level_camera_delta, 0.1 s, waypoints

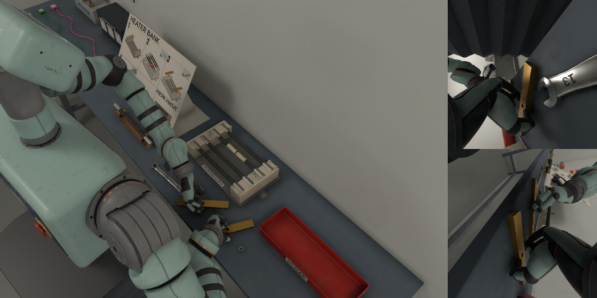R 2 1008 525, 61 77 19, -29 0 96, 11, tips 14 23 91, 14 55 92, 6 38 53. L -74 1008 613, 64 77 -7, 10 0 99, 11, tips 14 -23 90, 14 -55 92, 5 -38 53. Base. Camera 1011, -1 77 64, 100 1 0

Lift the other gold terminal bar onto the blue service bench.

R500501500500500500497t500499500i500500501m500500500 L501501500501500500497t500501500i500500501m500500500 B500500500
